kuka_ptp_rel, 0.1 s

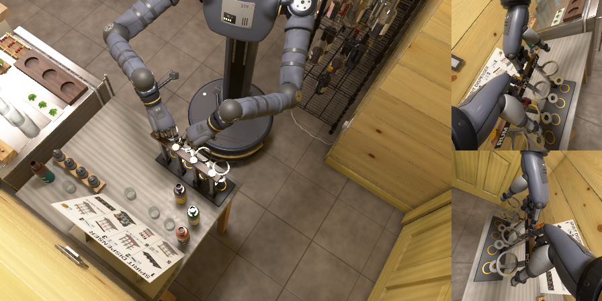R joints 71 36 -58 90 74 -73 0, 608 -116 283, 0 0 -100, 68 73 0, 70, tips 15 -12 123, 21 101 126, 6 43 74, -10 40 66, -21 39 60. L joints 64 9 -40 76 59 -86 -16, 618 -4 284, 0 0 -100, -48 88 0, 73, tips 15 12 123, 10 -108 121, 6 -44 74, -10 -40 66, -21 -39 60. Torso joints 739. Base. Camera 1161 193 1463, -41 -7 -91, -26 96 4

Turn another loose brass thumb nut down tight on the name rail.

R: PTP_REL {A1 0.27, A2 -0.02, A3 0.17, A4 -0.82, A5 0.37, A6 -0.16, A7 -0.79}
R: GRIP(71.6)
L: PTP_REL {A1 -0.40, A2 0.79, A3 0.31, A4 1.25, A5 0.32, A6 -0.46, A7 0.23}
L: GRIP(73.9)
L: SET_index({index_x 3.3, index_y 0.6, index_z 1.6})
SET_base({forward 0.0, left 0.0, turn_left -0.05})
